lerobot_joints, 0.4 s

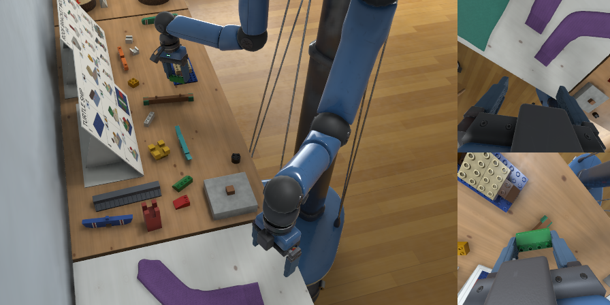R joints 63 -9 99 -1 -98 91, 194 -454 99, -8 12 -99, -42 90 14, 62. L joints 22 23 90 0 -112 -22, 527 394 262, 0 0 -100, 0 -100 0, 94. Torso joints 817. Base. Camera 1017 788 1258, -45 -52 -73, -77 64 2
{"right_j1.pos": 63.5, "right_j2.pos": -9.2, "right_j3.pos": 99.2, "right_j4.pos": -1.2, "right_j5.pos": -98.4, "right_j6.pos": 91.3, "right_grip.pos": 66, "left_j1.pos": 21.8, "left_j2.pos": 22.6, "left_j3.pos": 89.6, "left_j4.pos": 0.0, "left_j5.pos": -112.2, "left_j6.pos": -21.8, "left_grip.pos": 100, "t1.pos": 816.6, "forward.pos": 0.0, "left.pos": 0.0, "turn_left.pos": 0.0}

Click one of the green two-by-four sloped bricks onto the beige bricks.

{"right_j1.pos": 78.2, "right_j2.pos": -6.4, "right_j3.pos": 95.8, "right_j4.pos": -1.8, "right_j5.pos": -93.1, "right_j6.pos": 104.4, "right_grip.pos": 56, "left_j1.pos": 21.8, "left_j2.pos": 22.6, "left_j3.pos": 89.6, "left_j4.pos": 0.0, "left_j5.pos": -112.2, "left_j6.pos": -21.8, "left_grip.pos": 100, "t1.pos": 816.6, "forward.pos": 0.0, "left.pos": 0.1, "turn_left.pos": 0.0}
